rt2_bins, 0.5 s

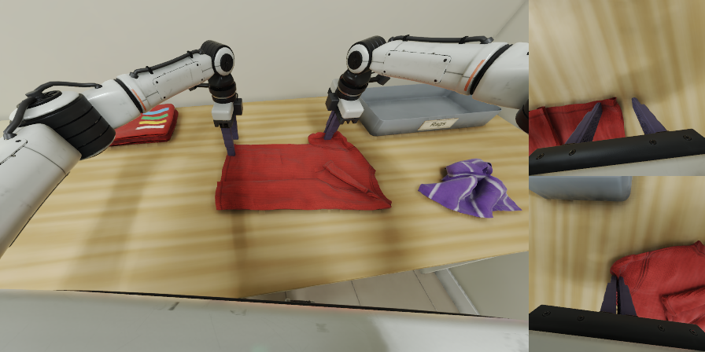R 643 -189 29, 17 2 -99, -97 -15 -17, 4. L 596 134 15, 0 0 -100, 100 1 0, 70. Base. Head 3 53. Camera 144 4 436, 60 3 -80, 5 -100 0

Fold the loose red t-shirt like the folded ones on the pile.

0 128 128 128 128 128 128 254 124 127 135 128 129 130 186 128 128 128 128 128
